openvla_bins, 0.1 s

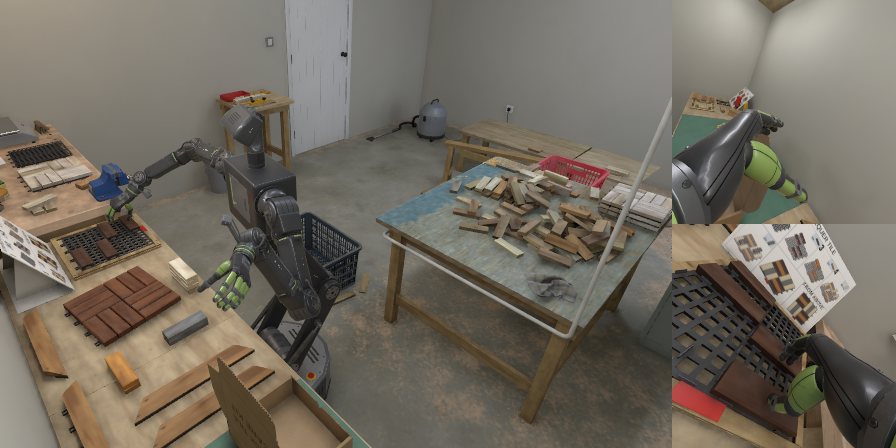R -1013 -20 1989, -25 82 51, -70 21 -69, 55, tips 15 12 124, 24 82 125, 7 82 126, -10 40 66, -21 39 60. L -313 174 1049, -65 65 -40, -60 -11 79, 96, tips 15 12 123, 21 -106 124, 4 -106 125, -13 -107 122, -28 -104 102. Base. Camera 1126, 1 -84 -54

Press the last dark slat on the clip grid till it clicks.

128 129 129 128 128 128 147 128 128 128 128 128 128 128 128 128 128 128 128 128 128 128 129 128 128 128 128 128 255 128 128 128 128 128 128 128 128 128 128 128 128 128 128 128 128 128 128
